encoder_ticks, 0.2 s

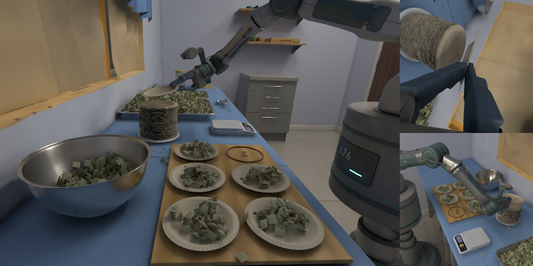R joints 50 66 65 -101 -70 143, 675 -422 213, 80 47 -36, 31 18 93, 2. Torso joints 221. Base. Camera 617 531 342, -6 -94 -33, -100 5 3
2622,2793,2789,901,1256,3672,2,221,0,0,2048

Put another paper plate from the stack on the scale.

2627,2801,2782,925,1228,3660,0,221,0,0,2048
